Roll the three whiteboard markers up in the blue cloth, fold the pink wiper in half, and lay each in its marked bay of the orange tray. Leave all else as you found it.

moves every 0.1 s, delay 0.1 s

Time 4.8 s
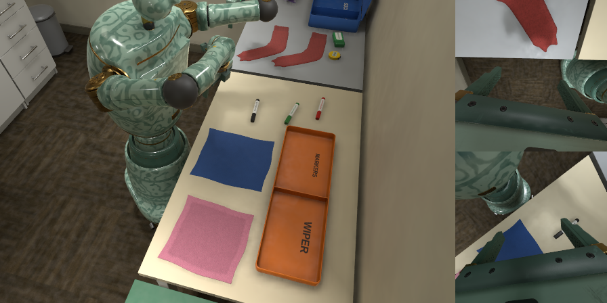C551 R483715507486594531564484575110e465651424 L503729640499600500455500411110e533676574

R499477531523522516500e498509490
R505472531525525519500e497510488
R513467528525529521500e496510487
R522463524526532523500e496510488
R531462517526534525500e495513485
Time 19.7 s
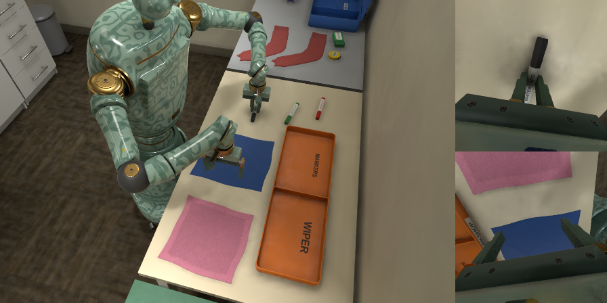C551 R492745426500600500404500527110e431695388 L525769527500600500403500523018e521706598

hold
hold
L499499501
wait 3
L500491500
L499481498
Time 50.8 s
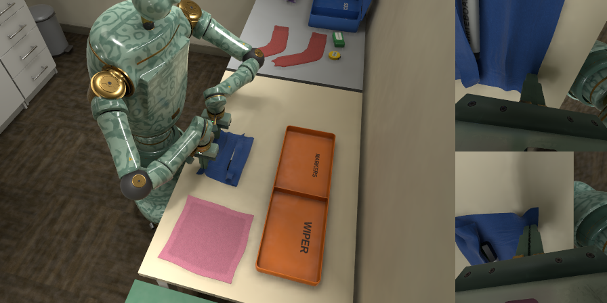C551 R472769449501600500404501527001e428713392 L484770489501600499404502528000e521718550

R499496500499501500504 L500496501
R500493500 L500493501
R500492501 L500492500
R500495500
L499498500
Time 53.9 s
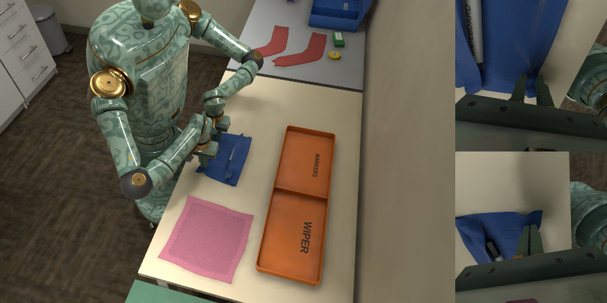C551 R472766449501600499404501528002e429711392 L483770485501600499404501528019e520718547

hold
L500503501500499500495
L500502501
L500502501500500500497
L500501501
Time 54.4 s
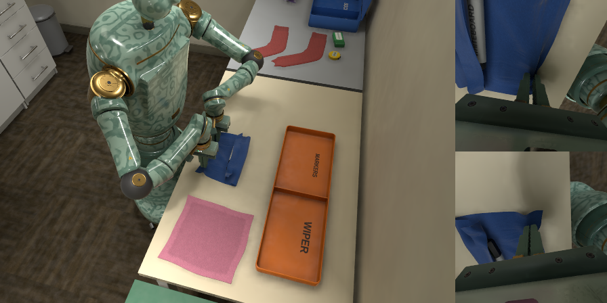C551 R472766449501600499404501528002e429711392 L483770485501600499404501527002e520718547

L500500501501500500497
hold
L499498501
L499496501500500500504
L500493501
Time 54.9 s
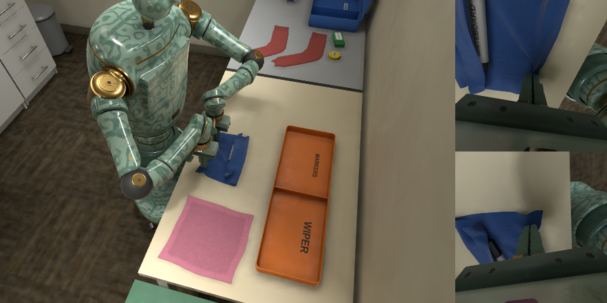C551 R472766449501600499404501528002e429711392 L483769485501600500404501527002e521718547

L500491500
hold
hold
hold
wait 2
R502493499500500502490 L502493500500500501490
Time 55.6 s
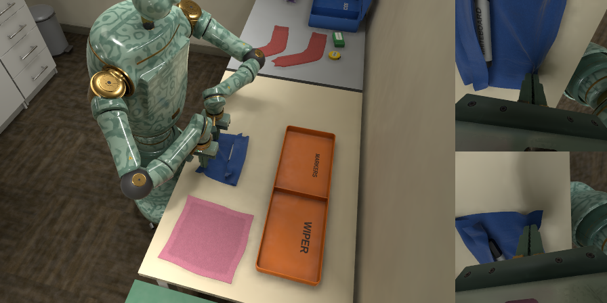C551 R472766449501600499404501528002e429711392 L483767485501600500404501527002e522716546

R506485498501500504500 L506485499501500503500
R515477496502500506500 L514477496502500506500
R523473493503500508500 L522473493502500509500
R532478490503500509500 L531478490502500509500e507488505
R538486489502500508500 L538487489502500508500e504494503
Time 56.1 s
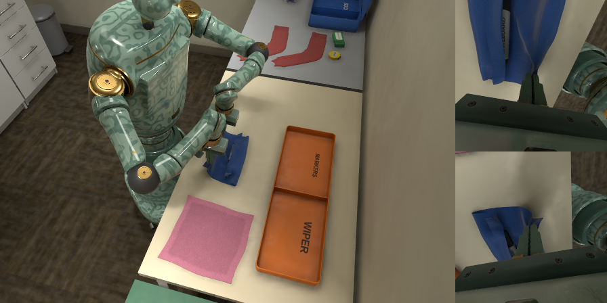C551 R480756446491600503404490527001e436703392 L491756483490600502404490527002e525709547

R540497488501500505500 L541497488502500505500e501498500
R541505488501500502500 L541505488501500503500
R540513488 L540513488
R538519489 L538519488499500499500
R531522490498500497500 L531522490499500496500
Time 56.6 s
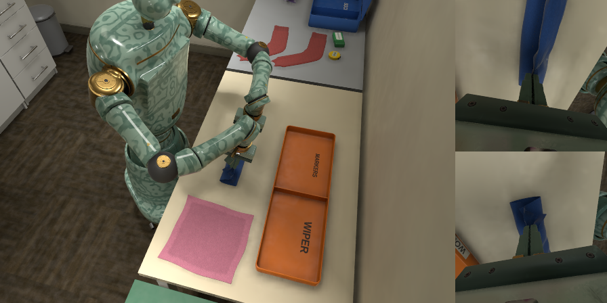C551 R502758440483598506405482527001e449702400 L513758477482598505406481527002e525708546

R523522493497500494500 L523522493498500494500
R514518496498500494500 L514518496498500494500
R507513497499500496500 L508512498499500495500
R503506499 L503506499
R501502500499500499500
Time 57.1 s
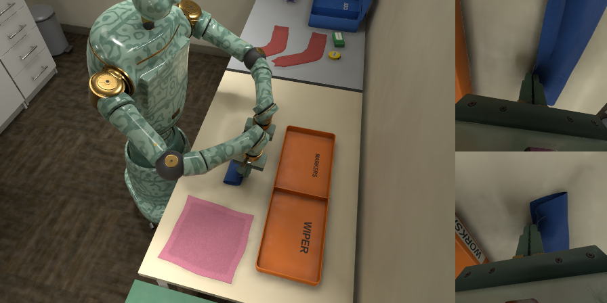C551 R512767437489599503404489527001e453708407 L522767474489599503405489528002e522713544

hold
hold
R499500500500500500519 L500500500499500500518
hold
hold
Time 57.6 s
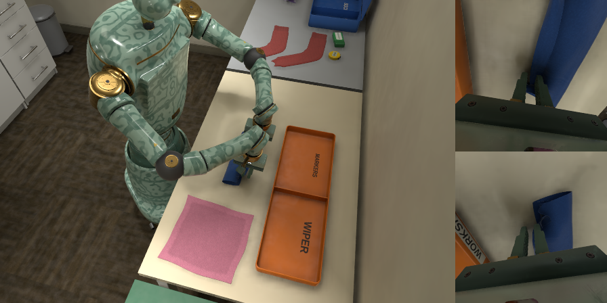C551 R512767437490599503404489527021e453708407 L523768474490599503404489528020e522714544

hold
R500499500500500499500 L500499500
R505499499500500497500 L505499499500500497500
R509497498499500496500 L509497497499500495500
R509483497498500494500 L508483497498500494500
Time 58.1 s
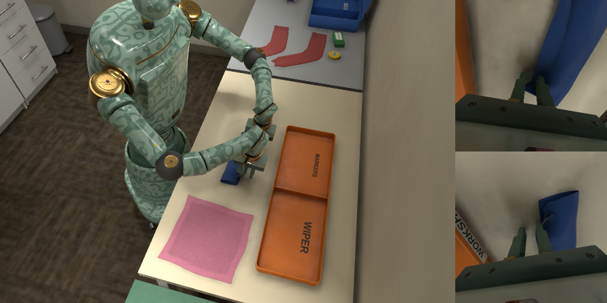C551 R514767437492600502404492527020e452709407 L524767473492600502404492528020e522714544

R502469497498501493500 L503469497498500494500
R482467494498504496500 L488467496499504496500e505486497
R462474492499507499500 L473473493499508498500
R450481490500510500500 L466480490500510499500
R446485489500511500500e458491471 L463485490500510500500
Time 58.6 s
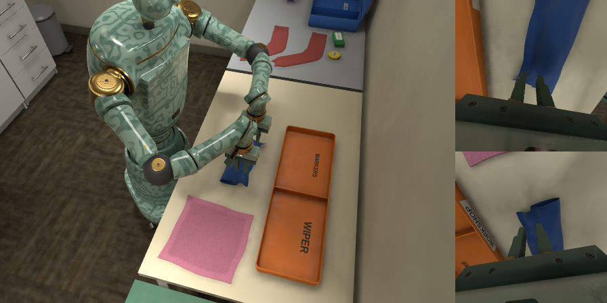C551 R505753434501600499406501535020e446702398 L519754470500600499406500535020e524708543

R445487489500511501500 L462487490500510500500
R448488490501510501500 L464488491500510500500
R460491492501508501500 L473491493501508501500
R474494495500505501500 L482494496500505501500
R487497498 L492497499
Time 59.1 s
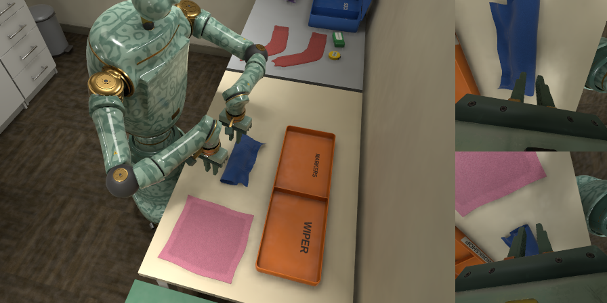C551 R480747428501600500414501550020e424696385 L501748465500600500414500550020e523703534

L498499500500501500500
hold
hold
hold
B500495501
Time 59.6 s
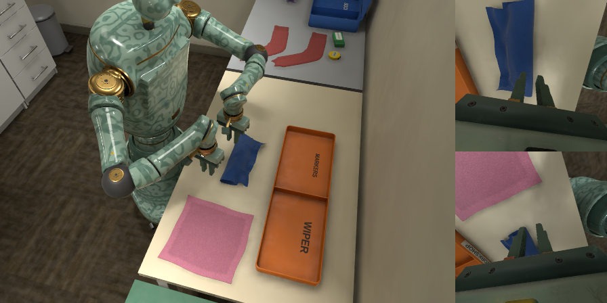C551 R478747428501600500414501551020e421695384 L500747465500600500414500552020e522703533

B501487504
B502479507
B503470510
B504462513
B505455515
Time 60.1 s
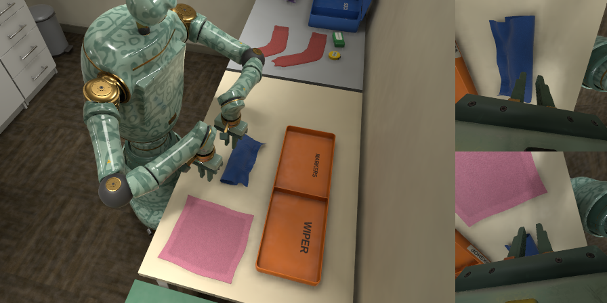C551 R476747420500600499413501549020e421695376 L498747457500600500413500550020e519703527

B506450516
B506445518
B507442519
B507440520
B507439520
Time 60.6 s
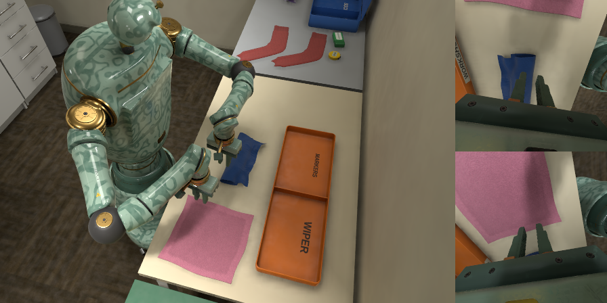C551 R473747397500600500410501543020e421695351 L492747436500600500410500544020e509703508

B506439520
B506441519
B506445518
B506450516
B505455515
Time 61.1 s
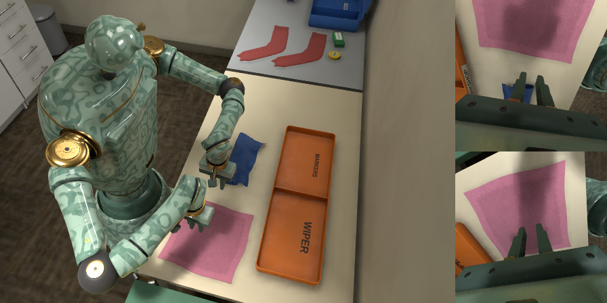C551 R471747372501600500407501536020e423695322 L487747412500600500407500537020e499703485

B504461513
B503469510
B502478507
B501487504
B501495502
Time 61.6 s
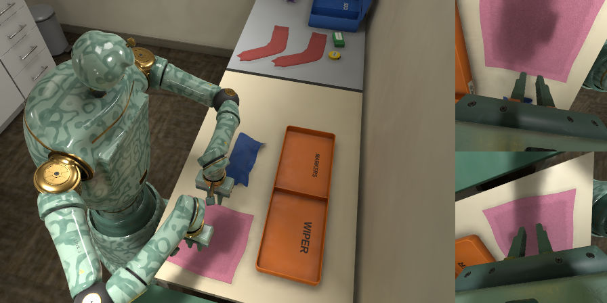C551 R471747358500600500405501533020e425695304 L486747398500600500406500533020e494703470

hold
hold
hold
hold
hold
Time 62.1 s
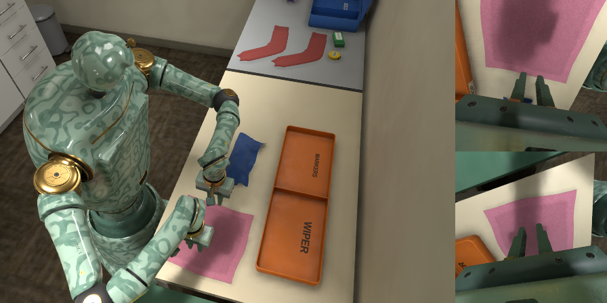C551 R471747358500600500405501532020e425695303 L486747398500600500406500533020e494703470

R500501500500500500520 L500501501500500500520
R500508500 L500508501
R500517500 L501517501
R501531499 L502531502500500499500
R501541498500501499500 L502541503
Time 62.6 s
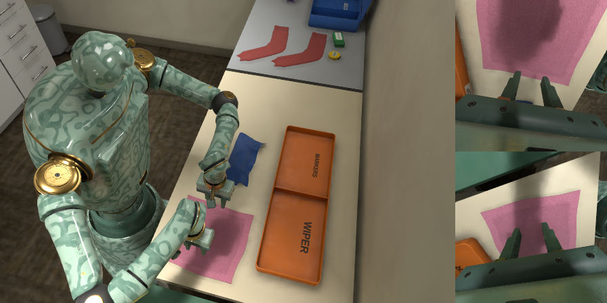C551 R472752358500600500405500532040e425697304 L486753399500600500406500533040e493705470

R500538499 L501538503
R499529500 L500529502e489523503
R500519500 L500519501
R500511500 L500510500
L500504500
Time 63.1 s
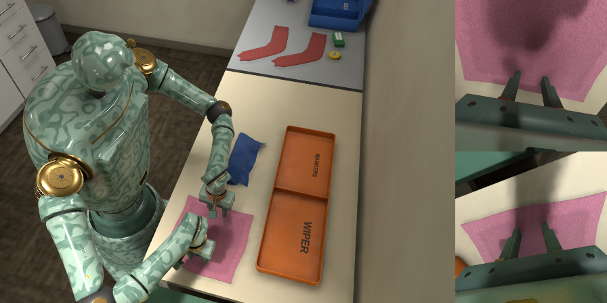C551 R472768357501600500406501533040e422707306 L487769400501600500406501533040e487718472

hold
hold
R499503500500500500494 L500503500500500500494
hold
R499503500500500500494 L500503500500500500494
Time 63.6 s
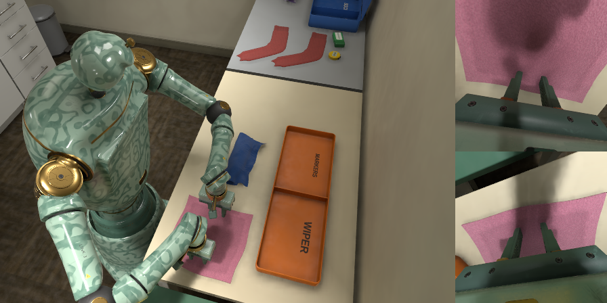C551 R472768357501600500406502533035e422707306 L487769400501600500406501533034e487718472

hold
R500503499500500500494 L500503500500500500494
hold
R500503499500500500494 L500503500500500500494
hold
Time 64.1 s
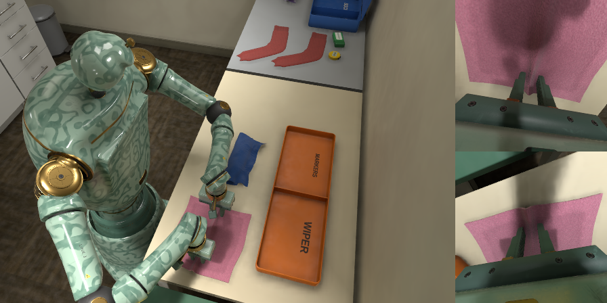C551 R472768357502600500406502533019e422708306 L487769399501600499406501533017e487718472

R500503500500500501494 L500503501500500500494
hold
R499503500500500500495 L500503501500500500496
hold
R499503499500500500497 L500503500501500500497
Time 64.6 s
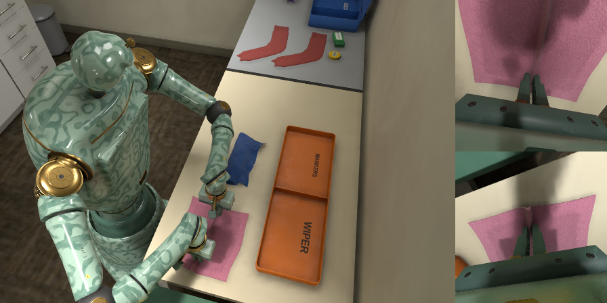C551 R472768357502600500406502533008e422708306 L487769399501600499406502533006e487718472

hold
hold
hold
R500503500500500501497 L500502501
R500501500 L500501501500499500504
R499499500 L500500500
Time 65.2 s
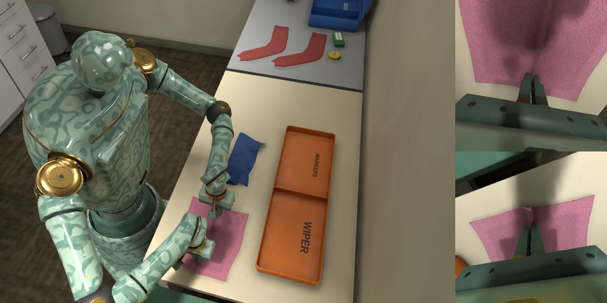C551 R472768357501600500406501533004e422708306 L487769399501600500406501534004e487718472

R499497499499501500504 L500497500500500501500
R499494499 L499494501
R500492500500500500500 L499492501
R500493500 L500493500
R500496500 L500496500
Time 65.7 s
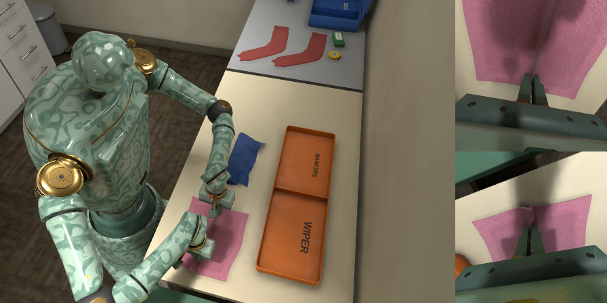C551 R472766357501600499406501533004e423706305 L487767400501600500406501533004e488717472

hold
hold
R499493500500500499490 L500493500500500499490
R499484500499500498500 L500484500500500498500
R499471500499500498500 L500471501499500497500
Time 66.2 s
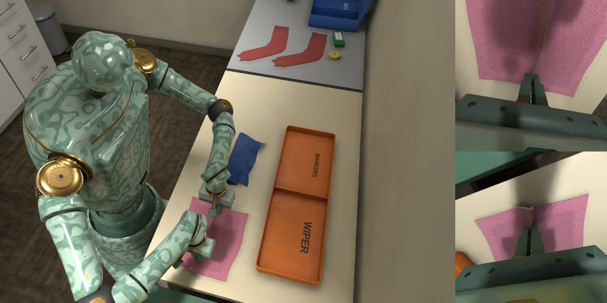C551 R472764357502600500406502533004e422705305 L487765399501600500406501533004e489715472

R500460500499500497500 L500460501498500496500
R502454500498500496500 L502453500498500496500
R505452501497500495500 L505452501499500495500e511466499
R515454502497499493500 L515454502498499493500e509468502
R527458503497499491500 L526459504497499491500e508472506
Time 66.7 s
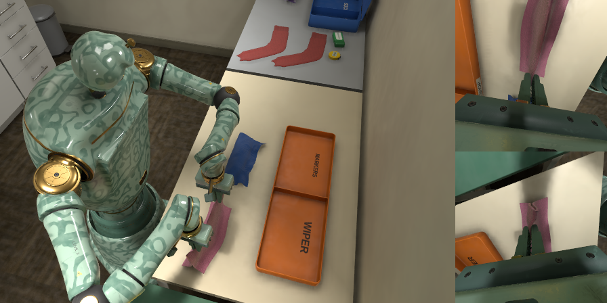C551 R473743357509600497406510533004e424693302 L488744400509600497406509533004e495700472

R541468504496499488500 L539469505496498487500e506483511
R551479505495498485500 L548479506495497484500e504495514
R558487506495497484500 L554487507495497484500e501506515
R560493507495497484500 L555492507495498484500e499513514
R560495507495497484500 L556495507495498484500e498516513
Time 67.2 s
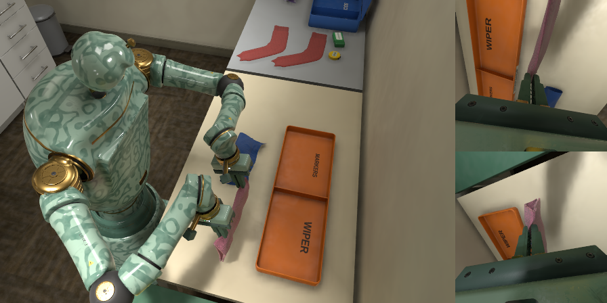C551 R496728360531595491410532529004e436689309 L510728403531594490410533528004e498694478

R560496506495497484500 L557496507495497485500
R559497504495498484500 L557497504495497485500
R558498500495498484500 L555498501495498485500
R555500495496498485500 L553500495496499486500
R552502491497499487500 L552502490497500487500
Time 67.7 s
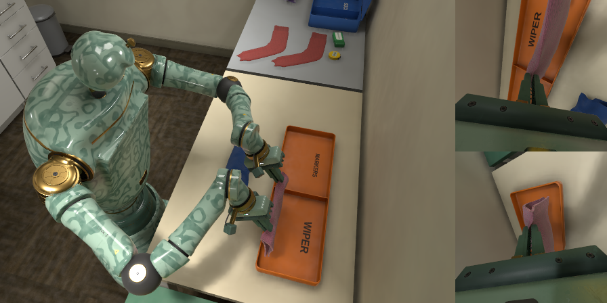C551 R529725362555582485421557521004e448696322 L540726406555582485421557521004e496700482

R550504488497500488500 L550503487497501488500
R549505486496500488500 L549504487496501488500
R544510487496499489500 L543509488496500489500
R536516490497499490500 L535515489497500490500
R520522494 L520522493
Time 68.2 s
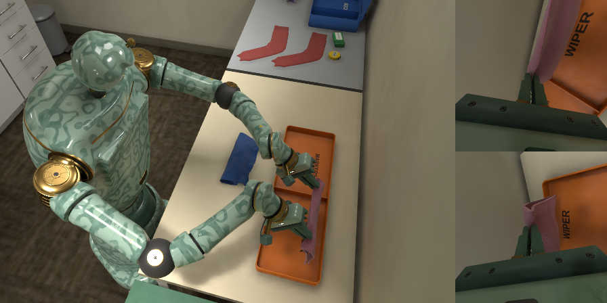C551 R556728357570569481434573517004e455699332 L567729400570569482434573517004e495700474

R505527498 L505527498
R492530502501500502500 L491529502500501502500
R483530505502500505500 L483529504501500505500
R476528506502500508500 L477528506502500508500e498511508
R472527507502500510500 L473527507503500510500e499509509
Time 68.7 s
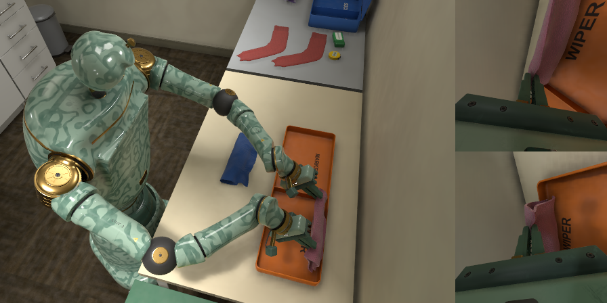C551 R558742356571568482434573517004e454706335 L569743400571568481434574517004e493706472

R471525508503500511500 L471525508503500511500
R472525508503500511500e494506494 L471525508504500511500
R474523507503500512500 L473524507504500512500
R475522507503500513500 L475523507503500513500
R477521506503500512500 L477520506503500512500
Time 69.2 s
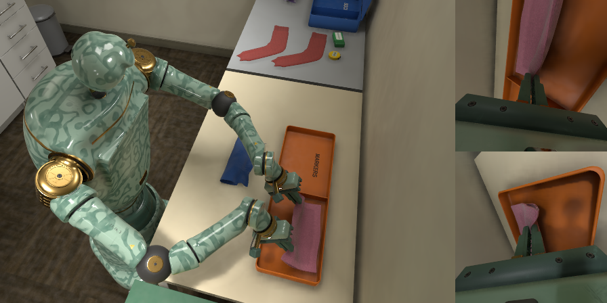C551 R543756360557581485422559520004e450710332 L555757403557581485421558521004e492711476

R479518506503500511500 L479518506503500511500
R484513504503500509500 L484514504503500509500
R490508503502500506500 L490508503502500506500
R495504501 L495504501
hold
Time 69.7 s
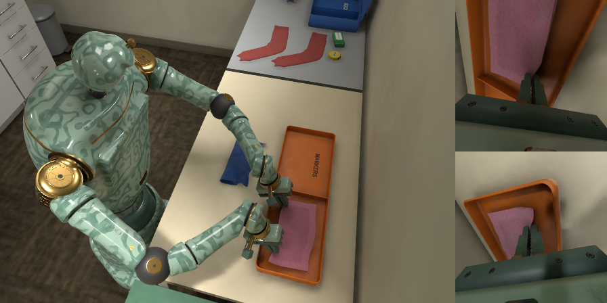C551 R534765362542590489413543523004e449712332 L545766406542590489413543523004e490714477

L499500500500500501500
hold
R499499501500500501500
hold
hold
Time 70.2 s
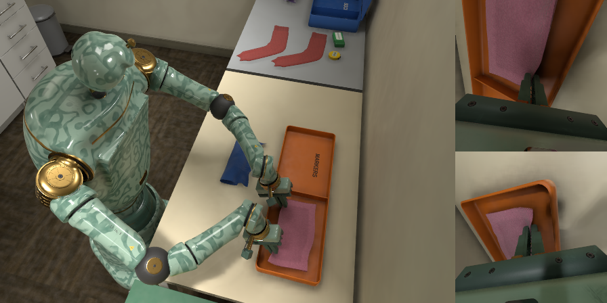C551 R533765362541591489412542523004e449712332 L545766406541591489412542523004e490714477

R499500500500500500518 L499499501500500500518
hold
R500499500
hold
R499498500
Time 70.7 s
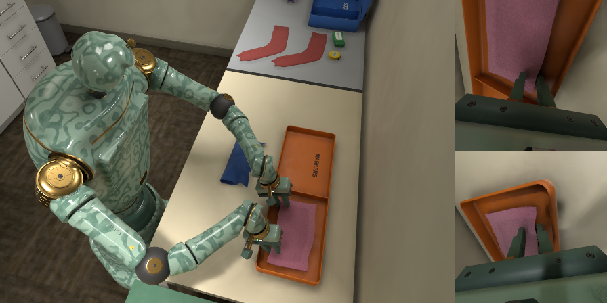C551 R533765362541591489412542523022e449713332 L545766406541591489412542523022e490715477

R497496501 L497496500
R494490501 L494490501
R491478502501500502500 L491477503501500502500
R487467504502500505500 L487467505501500505500
R478467512502501509500 L479467513502500509500
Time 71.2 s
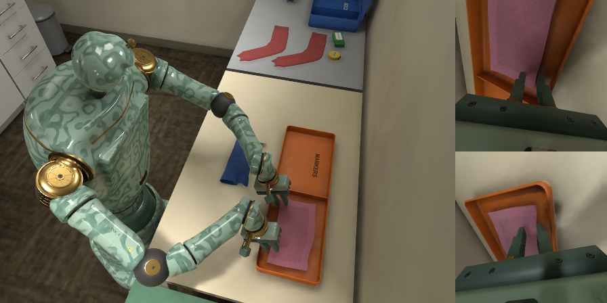C551 R531761363540591490412541523022e449711330 L543761406540591490412541523022e491713478

R467474521503501512500 L470474524504501512500
R459486529503501512500 L462486533504501512500
R453497533503501512500 L457497538504501512500
R451503535503502513500 L455503541504502513500
R451503536503502513500 L455503541504502513500
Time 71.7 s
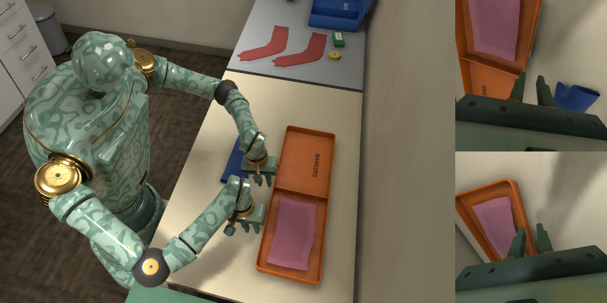C551 R513750375522597494406523526022e450704328 L525751420522597494406523526022e494709491

R452503535503501512500 L456503540504501512500
R455503532503501511500 L459502537504501511500
R466502524503501509500 L469502529503501509500
R478501516502501506500 L480501518502501506500
R489501508 L490501509502500504500
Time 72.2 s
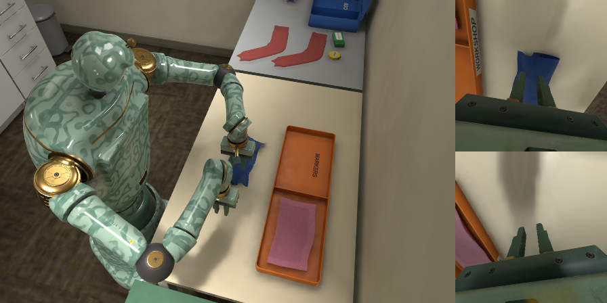C551 R490752391503600499404503529022e453702330 L504752439503600498404504529022e491707510

R496500503
hold
hold
B500503500
B500512500
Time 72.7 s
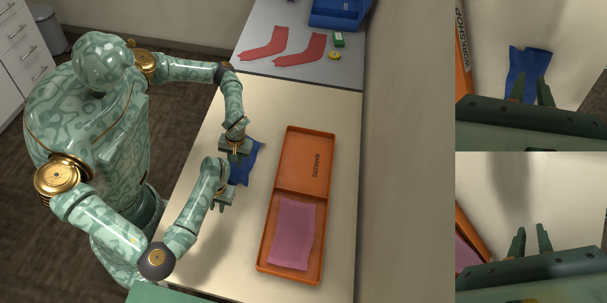C551 R487752393500600500404500530022e453701330 L502752441500600500404500529022e491706512

B500525500
B500537500
B500546501
B500551501
B500554500
